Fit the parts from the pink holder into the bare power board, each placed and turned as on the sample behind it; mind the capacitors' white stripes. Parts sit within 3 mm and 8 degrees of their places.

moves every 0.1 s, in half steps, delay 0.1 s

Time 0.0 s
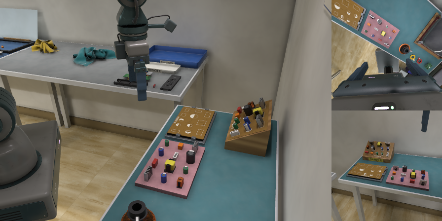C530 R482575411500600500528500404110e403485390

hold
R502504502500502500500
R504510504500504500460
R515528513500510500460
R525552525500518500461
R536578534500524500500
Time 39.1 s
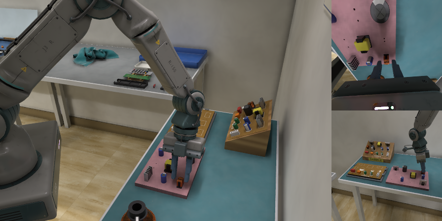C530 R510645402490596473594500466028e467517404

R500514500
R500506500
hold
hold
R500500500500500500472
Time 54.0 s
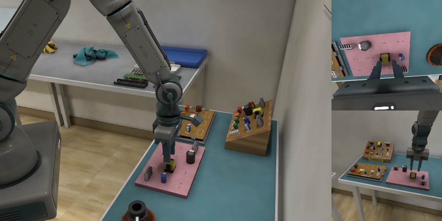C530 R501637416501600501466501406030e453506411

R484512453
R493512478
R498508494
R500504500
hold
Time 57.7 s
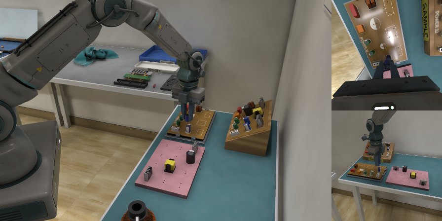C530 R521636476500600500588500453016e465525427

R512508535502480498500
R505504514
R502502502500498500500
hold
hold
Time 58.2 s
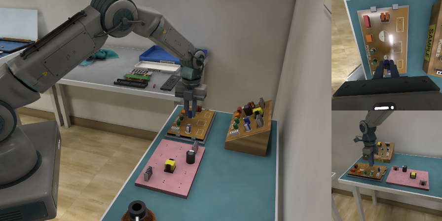C530 R523637483500600500594500466016e468533431

R500514500
R500528500
R500534500
R500530498
R500526498
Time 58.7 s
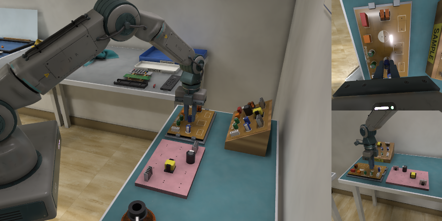C530 R523643483500600500594500466016e469535432

R500518500
R500510500
R500508500
hold
hold
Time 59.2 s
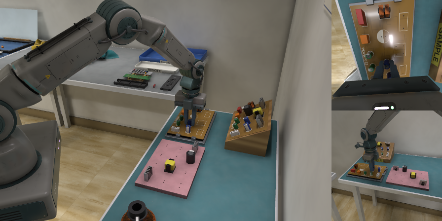C530 R523647483500600500594500466016e470538433

R500500500
hold
hold
hold
R500500500500500500510
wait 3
R500494500
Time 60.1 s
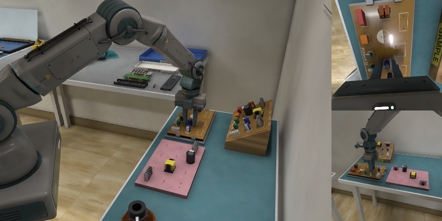C530 R523647483500600500594500466026e470538433

R500480500
R498466494
R495456480
R486458457500500500516
R472476419
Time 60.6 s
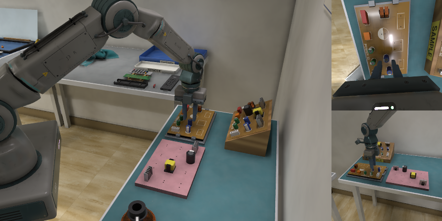C530 R522639480501600500594500466027e469533431

R462492388
R457498372
R455498366
R455500364
R455502368
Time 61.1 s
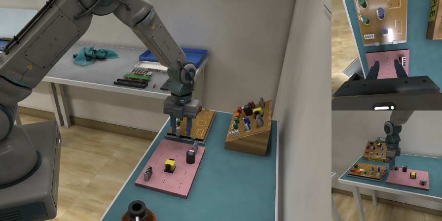C530 R512637448501600501594499466042e463516414

R458506378
R465510400
R479510435
R490508468
R495504488
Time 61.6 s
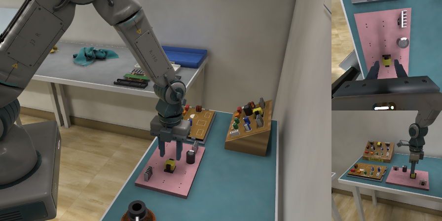C530 R503639422501600501594499466042e459508399

hold
hold
hold
R502516500
R500530500
R500534500
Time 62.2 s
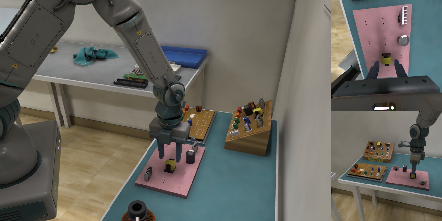C530 R503641421501600500594499466042e460509399

R500532500
R500522500
R500514500
hold
hold
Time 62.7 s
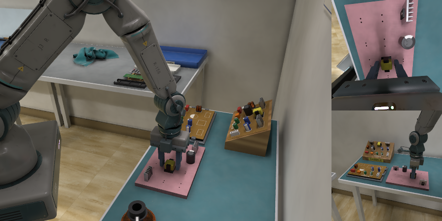C530 R503648421501600500594500466042e464513400

R500500500500500500460
R500500500500500500460
R500500500500500500471
hold
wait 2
R500488500
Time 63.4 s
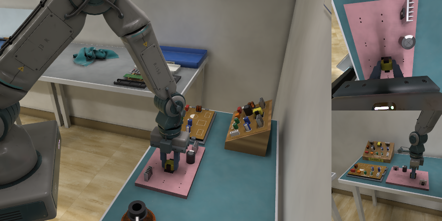C530 R503648421501600500594499466029e464513401

R500470500
R500446500
R502432504
R511446523
R522470545
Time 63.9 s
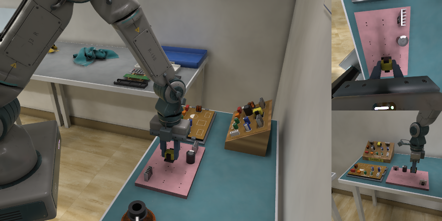C530 R503636422501600500594499466029e458507398

R538490574
R549498598
R554502609
R556502613
R556500613
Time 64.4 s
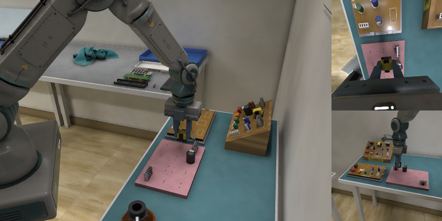C530 R515634446500600500594500466029e462513408

R558500613
R558500613
R556502611
R551506602
R544510586
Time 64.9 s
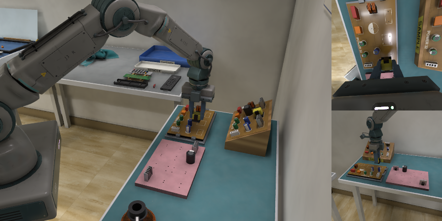C530 R530635476500600500594500466029e470531426

R529510557
R516508529
R507502510
R502500502
hold
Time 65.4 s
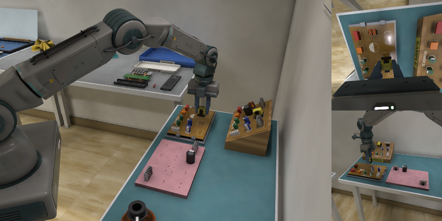C530 R535637487500600500594500466029e473545434

hold
hold
R500514500
R500530500
R502536500
R502532498
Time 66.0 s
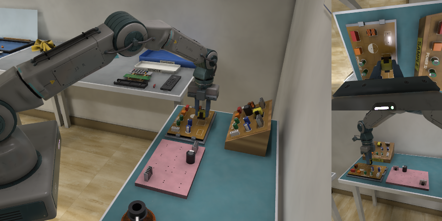C530 R535641487500600500594500466029e473546435

R500524498
R498518500
R498512500
R500506500
hold
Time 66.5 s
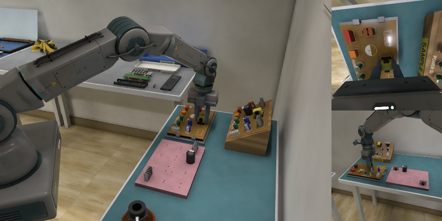C530 R535646487500600500594500466029e474550436

hold
R500502500500500500510
R500502500500500500509
hold
hold
R500492500
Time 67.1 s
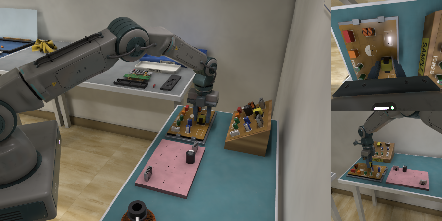C530 R535647487500600500594500466038e474550436

R502478500
R498464494
R491456484
R476462463500500500491
R454480432
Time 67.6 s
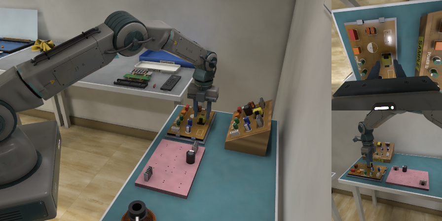C530 R534640486500600500594500466038e473545434

R437494407
R428498392
R424500386
R422500384
R420500384
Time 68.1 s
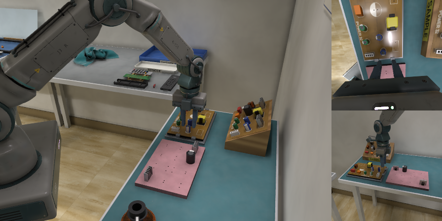C530 R518637461501600501594499466029e466521419

R420500386
R422500386
R424500386
R426504390
R431508399
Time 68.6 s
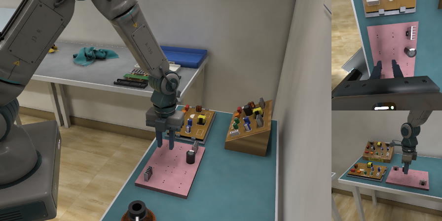C530 R498637430501600501594499466029e455506403

R446510423
R468510454
R487508479
R496504492
hold
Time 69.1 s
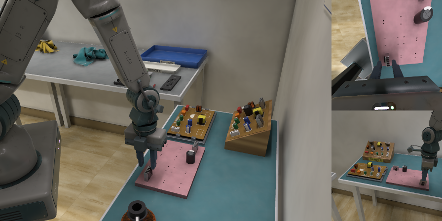C530 R486640412501600500594499466029e451502395

hold
hold
R500516500
R500530500
R502534500
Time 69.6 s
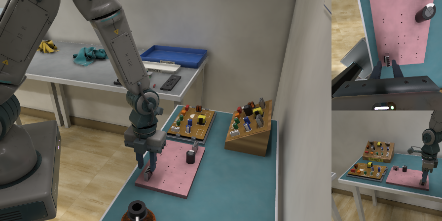C530 R486642411501600500594499466029e452503396

R500530500
R500522500
R500514500
hold
hold
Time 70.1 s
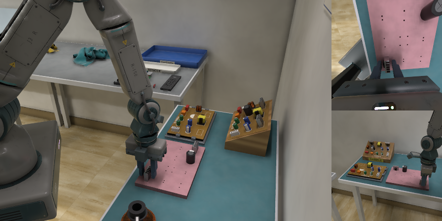C530 R486649412501600500594499466029e458507398

R500500500500500500471
hold
hold
hold
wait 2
R500488500
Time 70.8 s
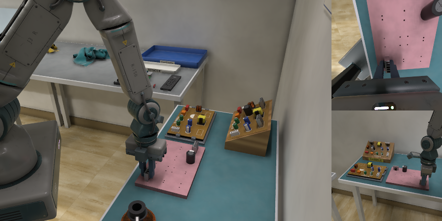C530 R486649412501600500594499466016e458507398

R500470500
R500444502
R504428504
R515442519
R532468540
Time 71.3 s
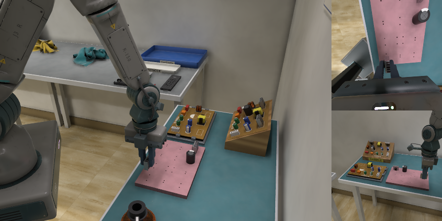C530 R487636412501600500594499466016e450501395

R554490567
R571498586
R577500596
R579500598
R579502598
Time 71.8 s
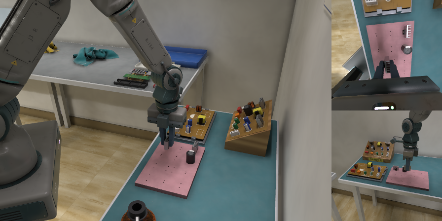C530 R503633434500600500594500466016e455505402

R579502600
R579500600
R579502598
R573506588
R562512577
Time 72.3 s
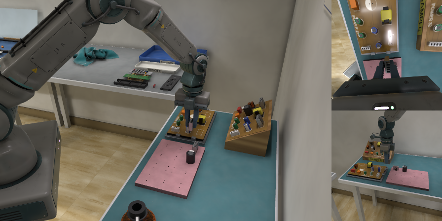C530 R524634461500600500594500466016e467521416

R541512550
R521508525
R508502508
hold
hold
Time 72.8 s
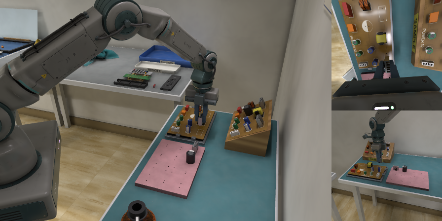C530 R532636471500600500594500466016e472532424

R500500500
R500502500
R500516500
R500530500500498500500
R500538500
R500536500
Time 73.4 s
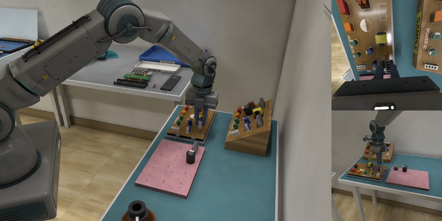C530 R532640471500600500594500467016e473534424

R500528500
R500518500
R500510498
R500506500
R500504500
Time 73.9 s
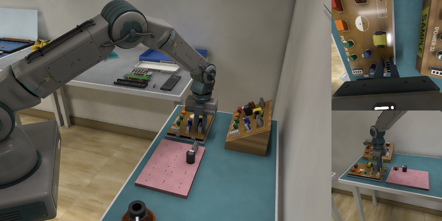C530 R532646471500600500594500467016e474538425

hold
hold
R500500500
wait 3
R500500500500500500510
R500500500500500500509
hold
hold
R500494500
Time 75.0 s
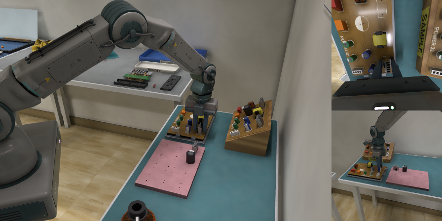C530 R532646471500600500594500467025e474538425

R500482500
R498468496
R497456488502500500500
R493456472506500498504
R483474439512502495500
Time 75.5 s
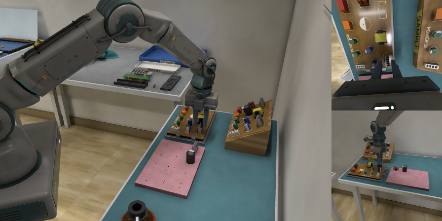C530 R531639469501600502594500467025e473534423

R475494411518502495500
R473506397520500493500
R475510409518500493500
R483510443512500497500
R493508472506500500500
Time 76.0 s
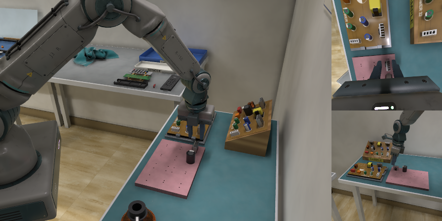C530 R525638446507598517594499466029e469520403

R498506492
hold
R500500500
hold
R500506500
R500520500
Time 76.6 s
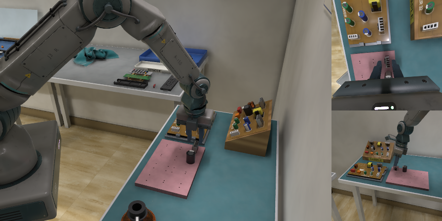C530 R525639444507598518594500466029e470519399

R500532500
R500536500
R500530500
R500520500
R500510500
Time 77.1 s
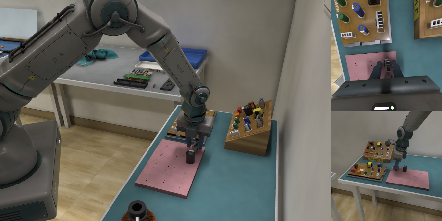C530 R525647444507598518594500466029e473524400

R500504498
hold
hold
R500500500500500500471
hold
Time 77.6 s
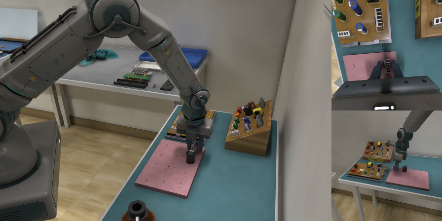C530 R525648444507598518594500466029e474524400

hold
hold
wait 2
R500486500
R500470500
R500442502
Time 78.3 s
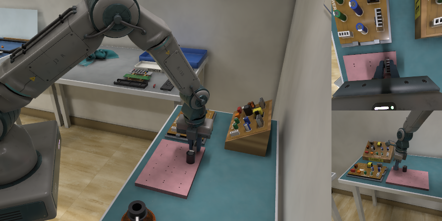C530 R525647444507598518594500466016e473524400

R502426506
R507440526
R517466549
R526488583
R534498606
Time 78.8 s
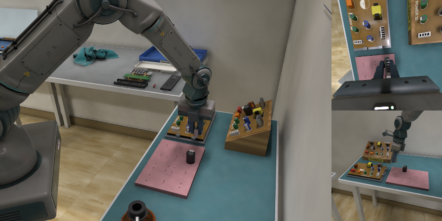C530 R527633450507598518594500466016e468518401

R538502618
R540502620
R540500622
R538500620
R536506610
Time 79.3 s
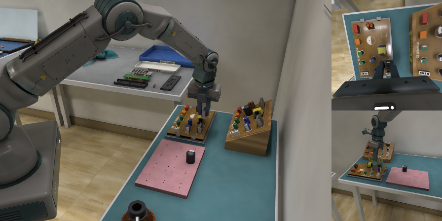C530 R537633481506598518594500466016e473533421

R533512594
R523512563
R512508531
R505500512
hold
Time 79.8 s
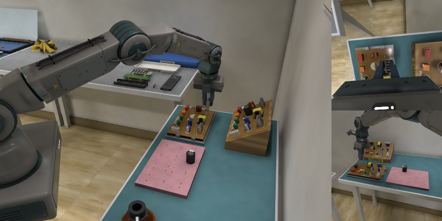C530 R543635502506598518594500466016e475553437

hold
hold
hold
hold
R500516500
R500534500
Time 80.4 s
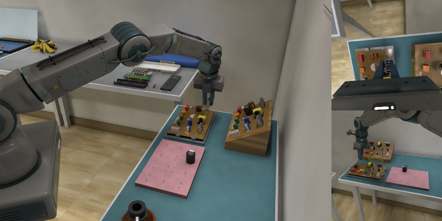C530 R543635503507598518594500466016e475554437

R500544500
R500538500
R500528500
R500520500
R500510498
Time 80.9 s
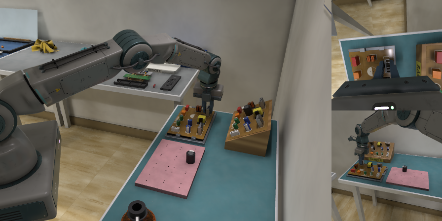C530 R543645503506598518594500466016e476559438

R500506500
R500504500
hold
hold
R500504500500500500510
R500504500500500500509
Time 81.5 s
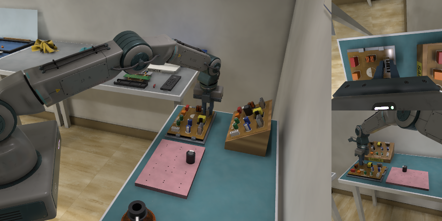C530 R543646503507598518594500466016e476560438

hold
R500500500
R500490500
R500476500
R498462494
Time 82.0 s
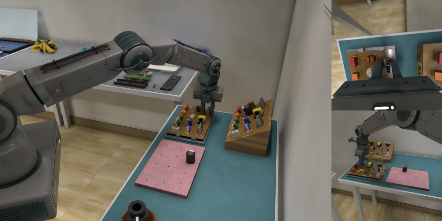C530 R543646503507598518594500466025e476560438

R495450488
R488458465498500502517
R476480429494500502500
R467494396492500502500
R459498374492500502500
